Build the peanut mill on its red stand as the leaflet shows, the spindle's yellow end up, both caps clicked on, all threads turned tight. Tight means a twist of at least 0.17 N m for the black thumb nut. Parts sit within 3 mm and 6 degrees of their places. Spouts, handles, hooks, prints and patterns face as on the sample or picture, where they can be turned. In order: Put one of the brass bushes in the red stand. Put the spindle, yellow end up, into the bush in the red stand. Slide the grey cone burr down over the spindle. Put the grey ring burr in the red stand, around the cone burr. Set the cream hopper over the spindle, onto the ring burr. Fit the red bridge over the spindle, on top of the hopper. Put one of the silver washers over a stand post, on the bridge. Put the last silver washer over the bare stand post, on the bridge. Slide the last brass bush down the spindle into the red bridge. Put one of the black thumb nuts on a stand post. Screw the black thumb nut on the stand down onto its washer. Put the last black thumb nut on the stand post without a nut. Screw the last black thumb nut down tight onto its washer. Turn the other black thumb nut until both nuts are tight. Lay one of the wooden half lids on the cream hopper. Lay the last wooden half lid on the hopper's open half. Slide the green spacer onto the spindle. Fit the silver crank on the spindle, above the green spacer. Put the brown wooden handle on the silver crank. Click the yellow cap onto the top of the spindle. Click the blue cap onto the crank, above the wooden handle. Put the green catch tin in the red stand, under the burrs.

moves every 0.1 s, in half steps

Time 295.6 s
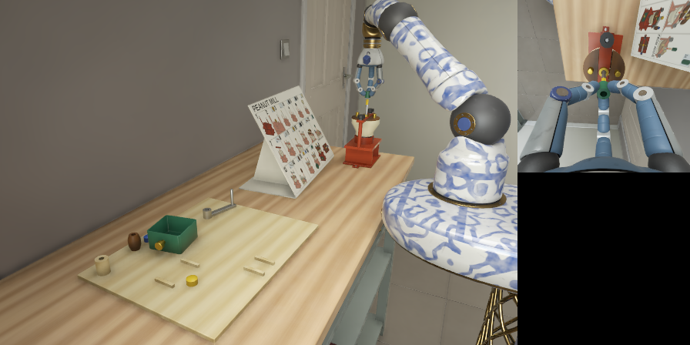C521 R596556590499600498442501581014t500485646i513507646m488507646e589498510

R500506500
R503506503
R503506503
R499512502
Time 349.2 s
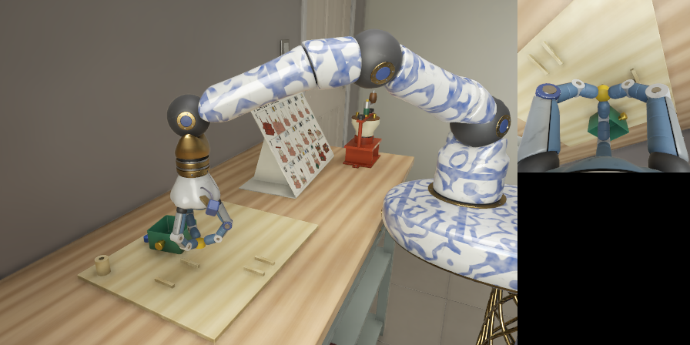C521 R469598411499600500400499505017t500482632i514508632m486508631e546513415

R558456579500516500500
R562458587500518500500
R563460590501516498500i490494493m508494495
R563464590499516497500
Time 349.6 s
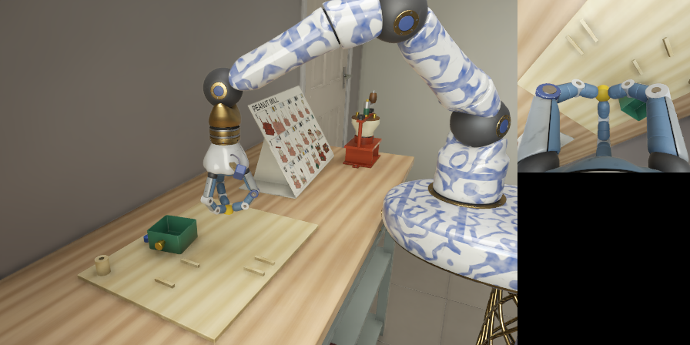C521 R482589429499600499402499518017t500482632i514508632m486508631e557495421

R565466590501518498500e543446529
R564466592501518498500e541452526
R565466590501516498500
R563468594501516498500
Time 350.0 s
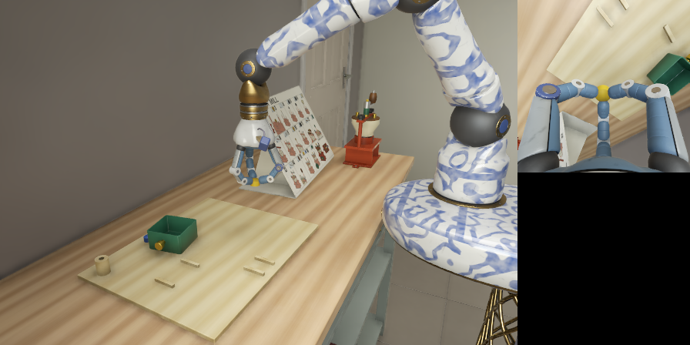C521 R496581449498600499405499530017t500482632i514508632m486508632e567483428

R566470593501518498500
R565472590501518498500
R562472591501516498500
R563470594501516498500
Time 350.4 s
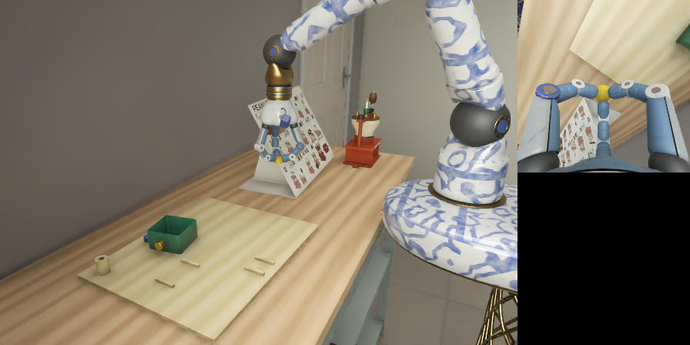C521 R509576467498600499409499541017t500482632i514508632m486507632e576475437

R562472591501518498500e532480529
R564474592501518498500e526484527
R564474592501516498500e526486529
R565474590501516498500e523490530
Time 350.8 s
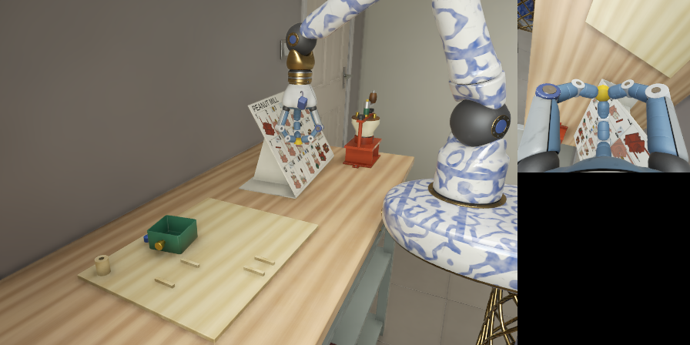C521 R523570487498600499415499552017t500482632i514508632m486507632e583471444

R564474592501518498500e519492529
R562476591500518500500e511496528
R562476591500516500500
R564476592501516498500
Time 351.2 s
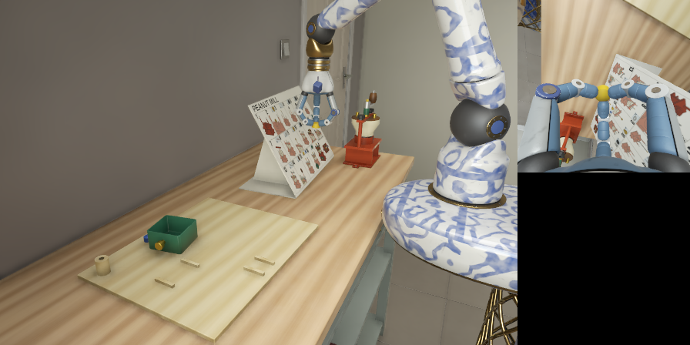C521 R539563510498600498423500564017t500482632i514508632m486507632e586470450

R565478590501516498500
R564480592501516498500
R564480592500518500500
R564480592500518500500
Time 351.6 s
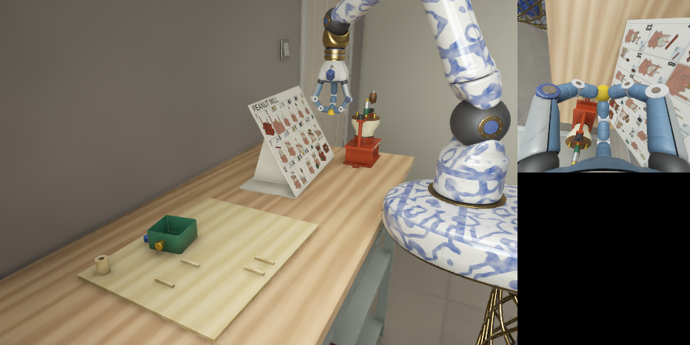C521 R553559530498600498432500574017t500482632i514508632m486507632e585471458

R564480592501516498500
R562480591501516498500e474522552
R564482592500518500500e476526559
R564484592502518501500e486530567
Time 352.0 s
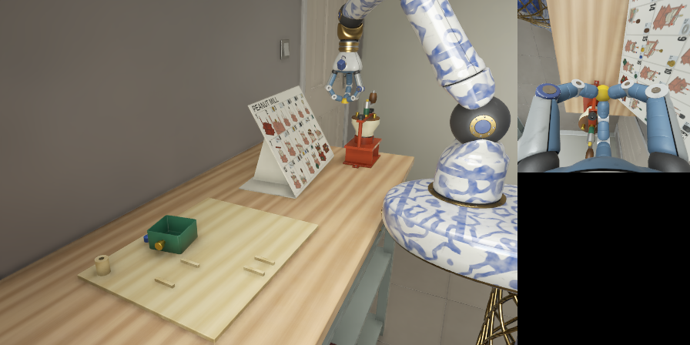C521 R568555550498600497442501582017t500482632i514508632m486507632e579476471

R564484592503516499500e494534573
R564486592501516498500e500536579
R566488593500518500500e508542586
R566490593502518501500e518546588
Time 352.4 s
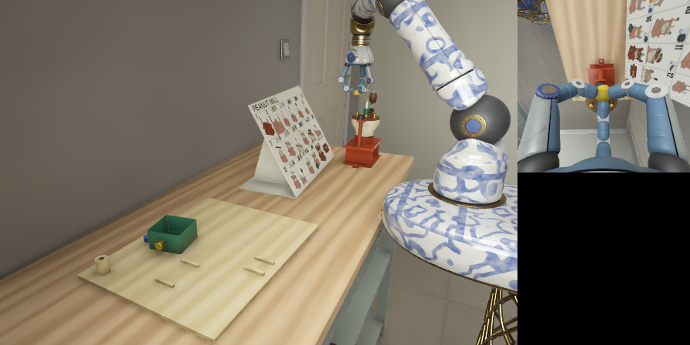C521 R582552571498600497453502589017t500482632i514508632m486507632e580485489

R564494592502516501500e529552590
R557500583502514501500
R548508571502512501500
R533520549503510499500
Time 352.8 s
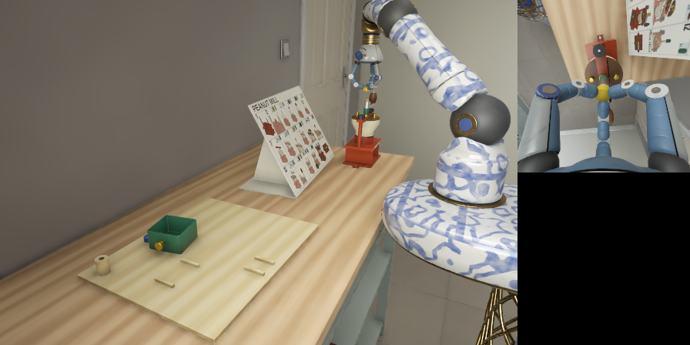C521 R594553588498600497463502593017t500482632i514508632m486507632e587496507

R519528529503506499500
R508526512502504501500
R503522503
hold
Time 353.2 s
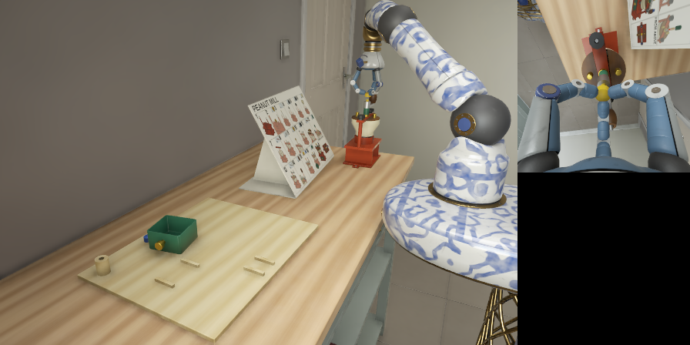C521 R596559590498600498465502594017t500482632i514508632m486507632e589500511

R498504499
hold
hold
hold
R497502497499498497500
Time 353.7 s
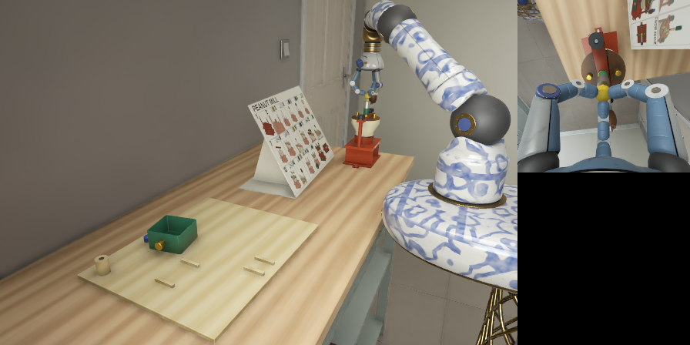C521 R596559590498600498465501594017t500482632i514508632m486507632e589500510

R495504496500498496500t500507495i491493493m508495495
R498506499501500496500
R501506503
R503506503
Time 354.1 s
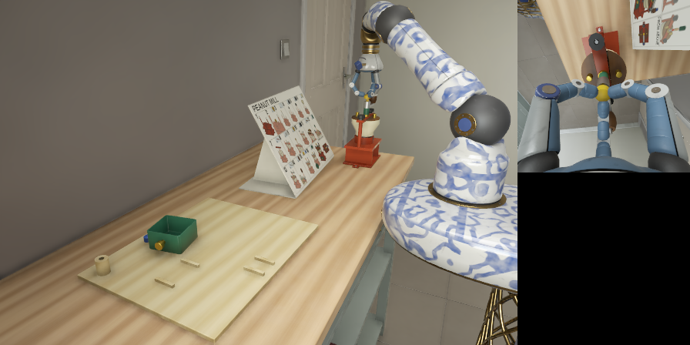C521 R595560590500600498464502593017t500482632i514508632m486507632e587500510

R503506503
R502506501
R498504499
R498502499
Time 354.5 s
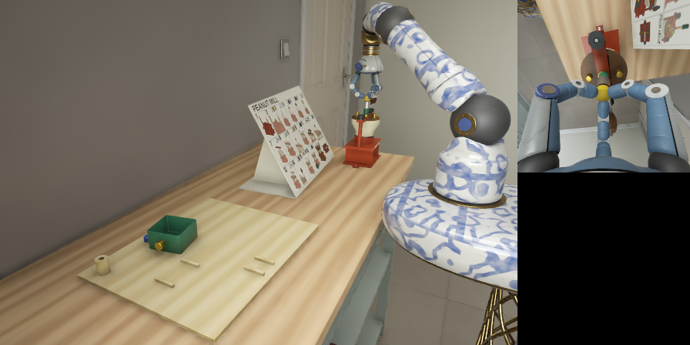C521 R596561590500600498464502593017t500482632i514507632m486507632e587500510

hold
hold
R500508500m507494495
R500516500503500499500
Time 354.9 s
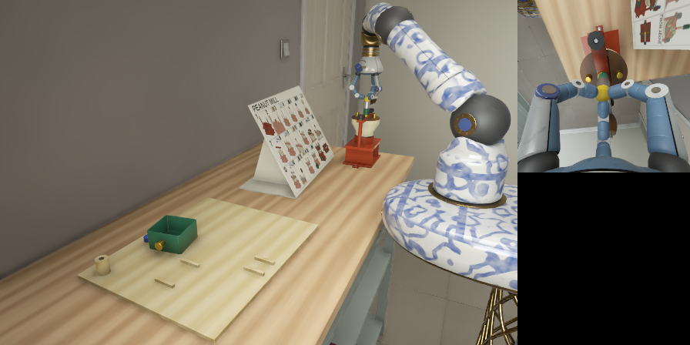C521 R596563590500600498464502593017t500482632i514507632m486507631e587500510

R500520500
R498524499t500508496i491493493
R499530502t500509496i490493493m509494496
R499534502i489494493m512494493
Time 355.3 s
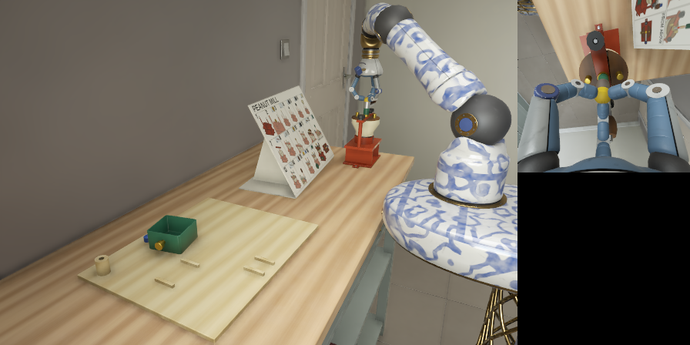C521 R596564590501600500464500593017t500482630i514508630m486507630e586500510

R499534502
R499536502t500510496i487493494m513493493
hold
R499524502t500510495i487493493m513493493
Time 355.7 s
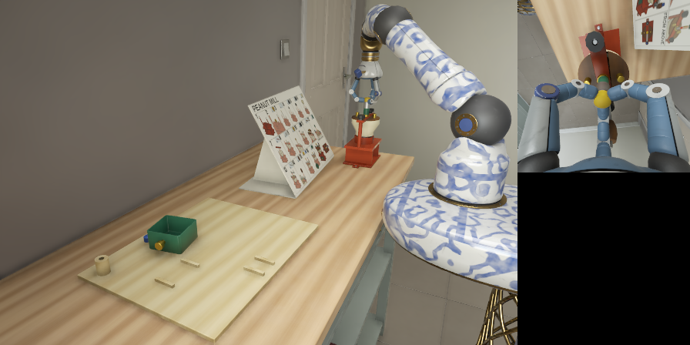C521 R596566590501600500464500593016t500482630i513507628m486507628e586500510

hold
Rt500511494i486493493m514492493
R499520502
R499512502t500512494i485492493m516492492
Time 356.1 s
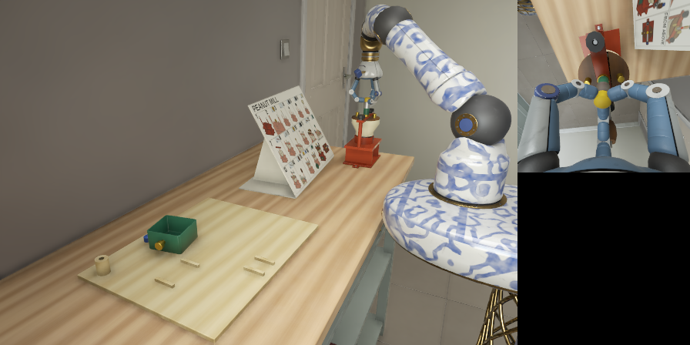C521 R596566590501600499464501593016t500483630i513507628m486507628e586500510

R500504500t500509496i488494495m512493495
R500502500t500503498i496498498m505497498
Rt500499499i500500499m501500499
Rt500499499i501500499m500500499
Rt500498499i501501499m499501499
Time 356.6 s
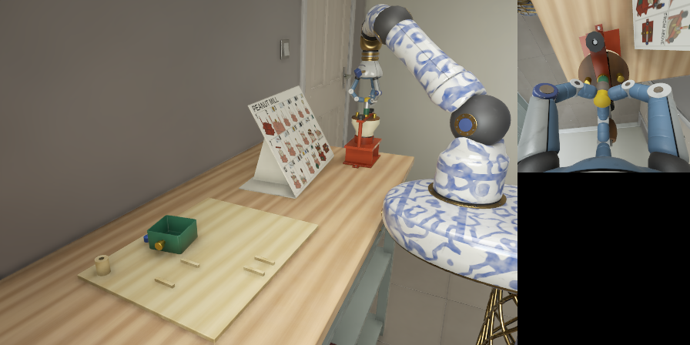C521 R596566590501600499464501593019t500481630i514507628m485508629e586500510

Rt500498500i501501500m499501500
Rt500497500i502501500m499501500
Ri502501500m499501500
Rt500499500i501501500
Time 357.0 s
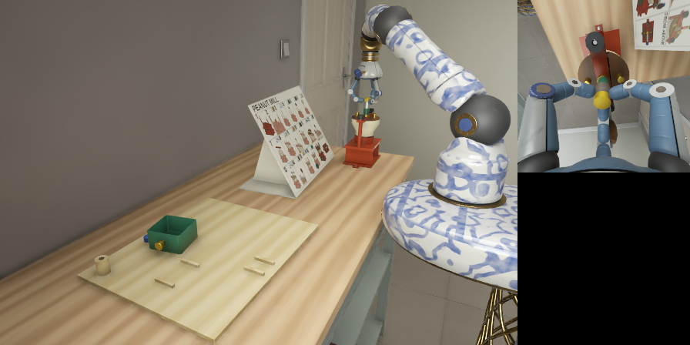C521 R596566590501600499464501593023t500478630i516509628m483509629e586500510

hold
R500498500
R500490500
R500480500
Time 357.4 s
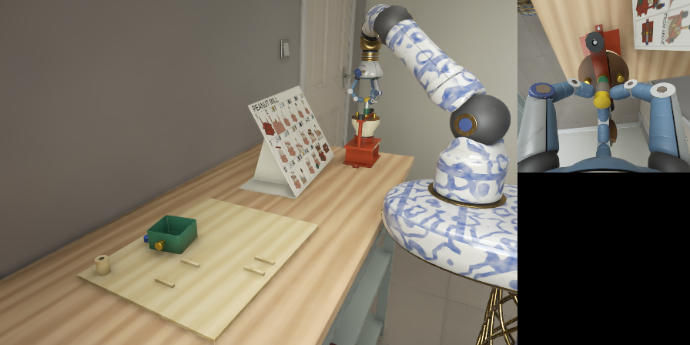C521 R596565590501600499464501593024t500478630i516509628m483510629e586500510

R501464498
R501452498e506496500
R500458500t500499501i502501502m499501501
R500474500t500498502i504502503m497502503
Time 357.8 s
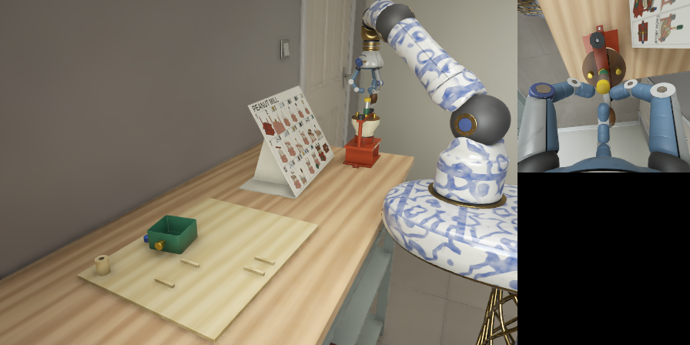C521 R596557590501600499464501593025t500478630i516509628m483510629e587499509

R500486500i504502504
Ri503502503
Rm498501502
Ri501501501
Rm499501501
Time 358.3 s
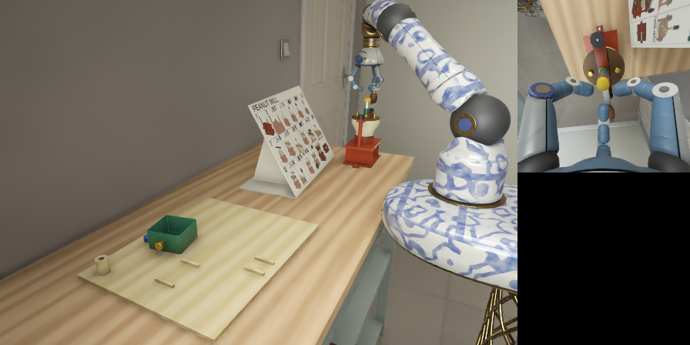C521 R596555590501600499464501593032t500476632i520512632m479512633e588499510

B500504500
B500512500
B500522500
B500530501
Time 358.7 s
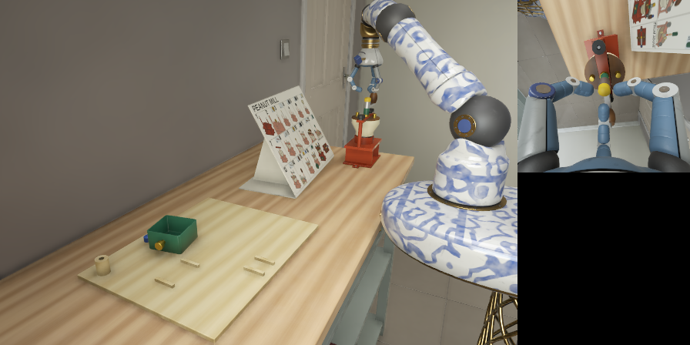C521 R594555587501600499464501593032t500476632i521512633m479512633e585499505

B500538501
B500543501
B500548501
B500552501
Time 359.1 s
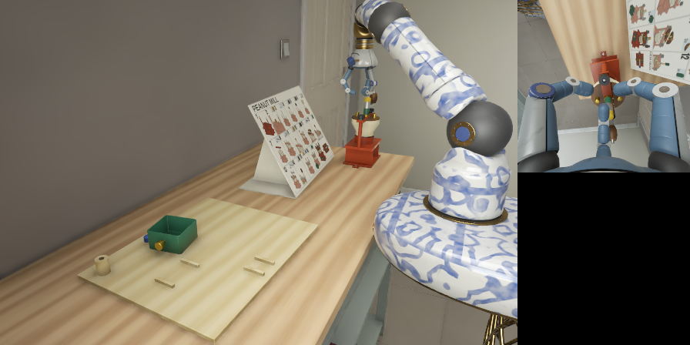C521 R583555570501600499464501593032t500476632i521512633m479512633e576499489

B500555501
B500556501
B500556501
B500554501
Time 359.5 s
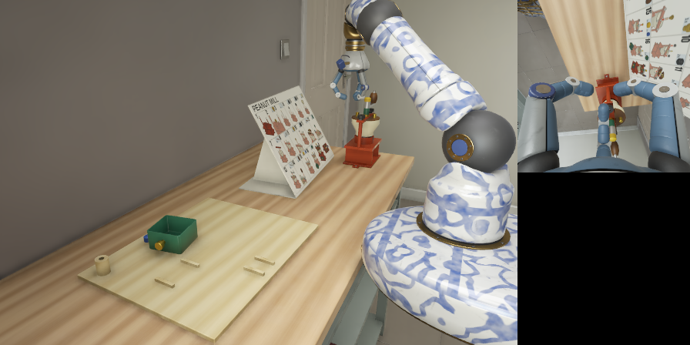C521 R571555548501600499464501593032t500476632i521512633m479512633e563499467

B500550501
B500545501
B500540501
B500532501
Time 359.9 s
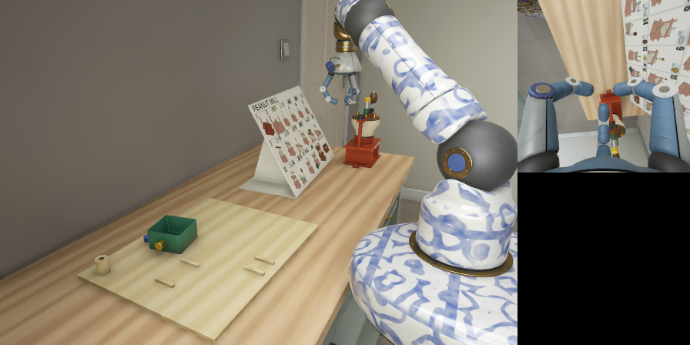C521 R561555532501600499464501593032t500476632i521512633m479512633e553499450

B500524500
B500516500
B500508500
hold
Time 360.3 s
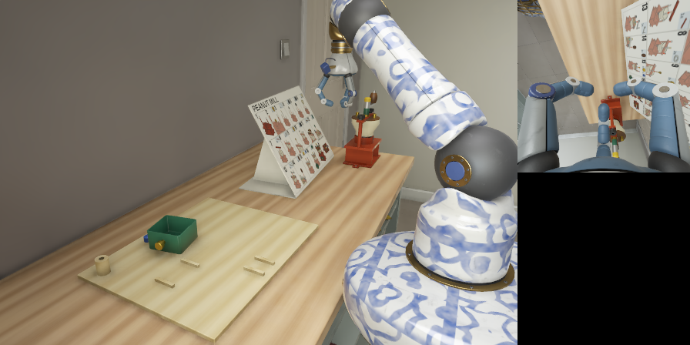C521 R556555523501600499464501593032t500476632i521512633m479512633e549499443

hold
hold
hold
hold
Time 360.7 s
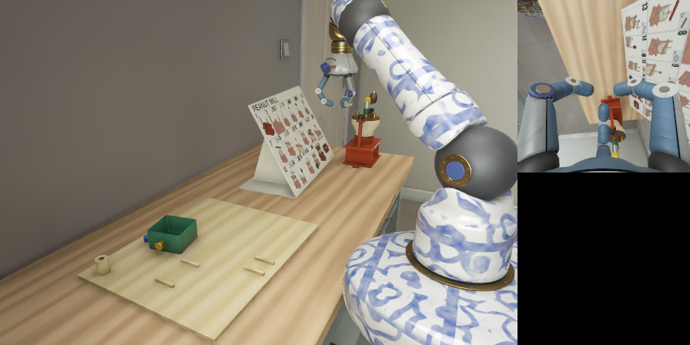C521 R556555524501600499464501593032t500476632i521512633m479512633e549499443

hold
R496500499
R478498490499502502500
R438496471496508505500e486478474
R391496444493512506500e477464453
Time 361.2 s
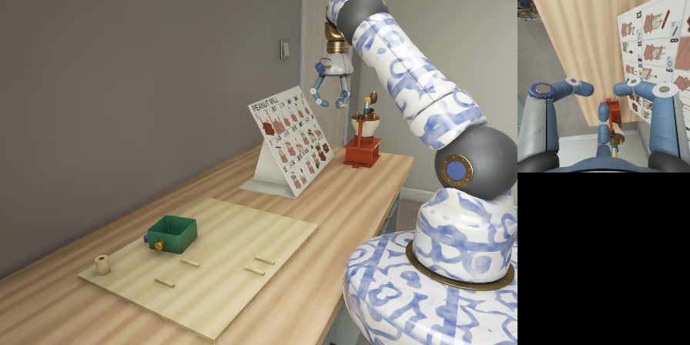C521 R550555521499600498466501594032t500476632i521512633m479512633e548497440

R348494409491514507500e470450431
R315490371490512505500e473440411
R299484329489508500500e483434398
R308480294493502497500e497436392
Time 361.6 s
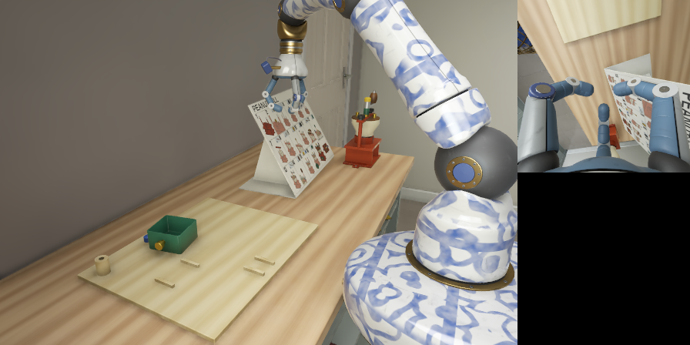C521 R512553494496600492474507596032t500476632i521512633m479512633e542484422

R328476267498496495500e513440390
R365472262504490495500e526448396
R404470276508488496500e535458413
R442474316509490499500e537470435
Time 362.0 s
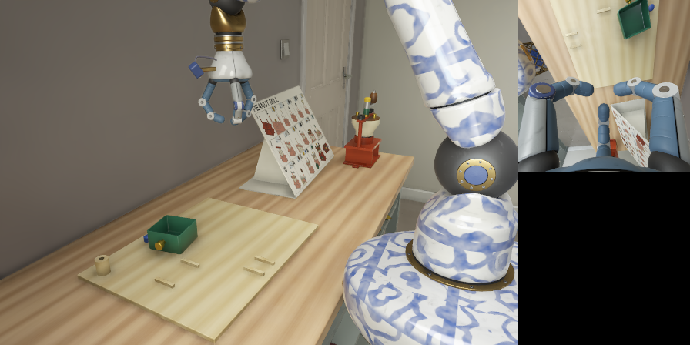C521 R481547443500600495469504595032t500476632i521512633m479512633e547472399

R470482369508492501500e529480455
R487490427504494501500e517490477
R496496475500498500500
hold
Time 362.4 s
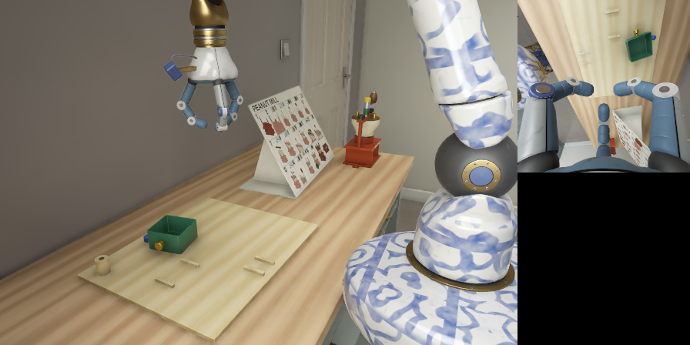C521 R477545425500600500465500594032t500476632i521512633m479512633e551470392

hold
hold
hold
hold
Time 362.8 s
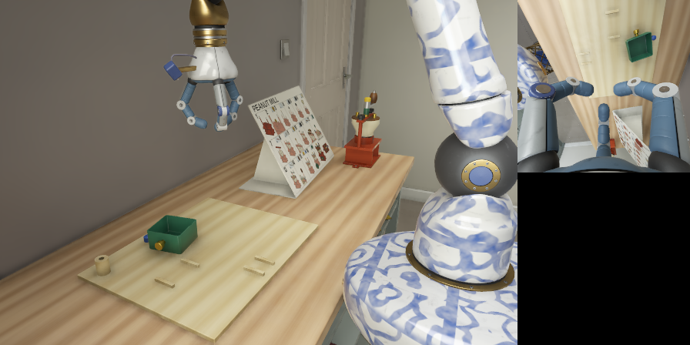C521 R477545425500600500465500594032t500476632i521512633m479512633e551470393

R501500503
hold
hold
hold
R493506502t500503501i497498500m503498500
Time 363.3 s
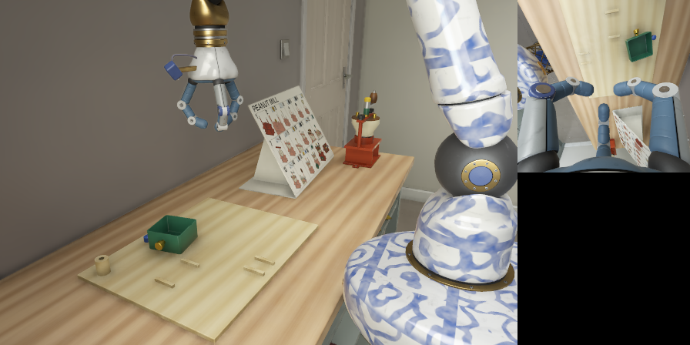C521 R477545425500600500465500594032t500476632i521512633m479512633e551470393

R485516507t500505499i494496497m506496497
R469532514t500502500i498499500m502499500
R454548519t500504498i494497497m506497497
R442562523t500509495i488493492m513493492
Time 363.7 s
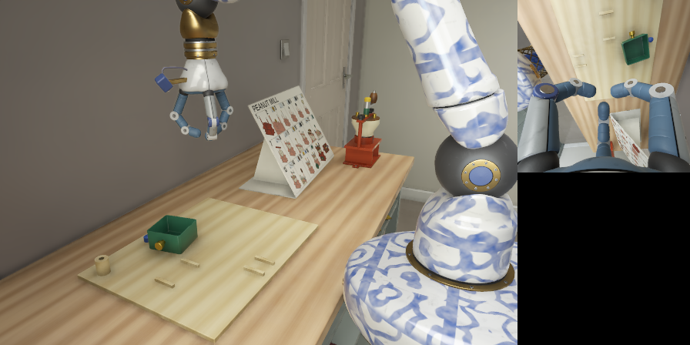C521 R470552428500600499465501594023t500480632i516509631m483510632e544473396

R432572528t500499501i502501501m499501501
R429576531
R429578531t500495503m492504505
R427580530501498503500
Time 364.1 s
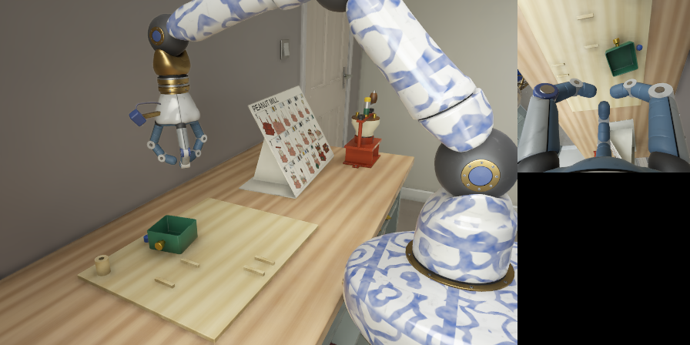C521 R457566433501600499466501594022t500480632i516509631m484509631e527485403

R429580529
R429580529
R429580529
R435578527
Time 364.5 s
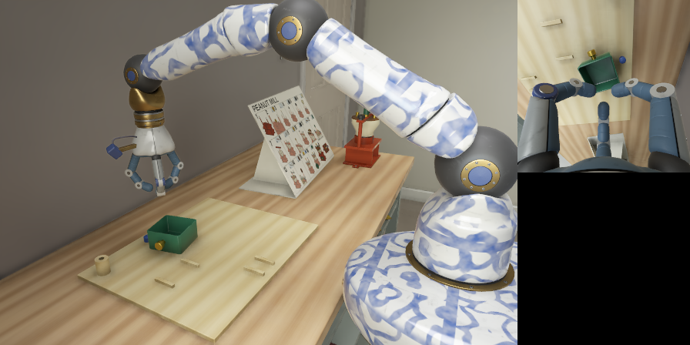C521 R440586441501600499465501594025t500479632i518510632m482510633e513504409

R444574524
R460562515
R475552510
R488534504
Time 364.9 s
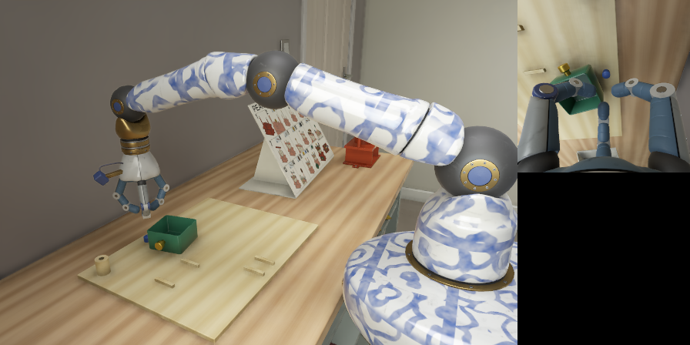C521 R431600444501600499465501594025t500479632i518510632m482510633e505522413

R497522503
R500510500502500501500
R500502500
hold
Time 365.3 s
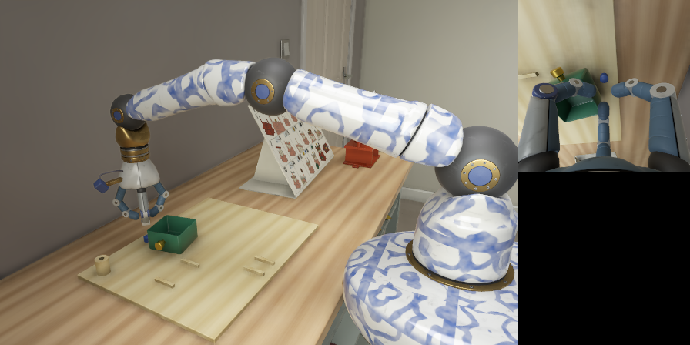C521 R431603445500600500465500594025t500479632i518510632m482510633e504524413

R500500500
hold
R500500500
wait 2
R499512502
R499524502498502499500
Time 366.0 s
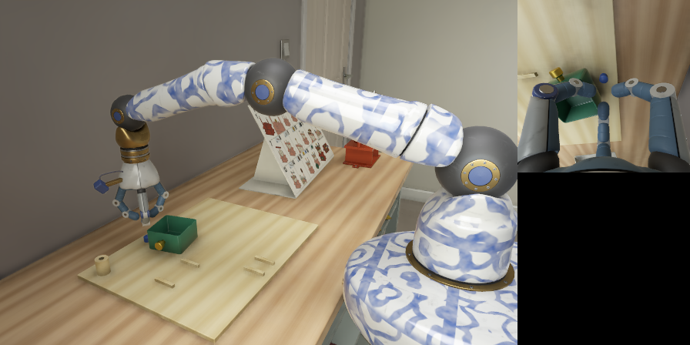C521 R431604445500600500465500594025t500479632i518510632m482510633e504524413

R505522498
R515516495
R522508493t500499501
R522508493
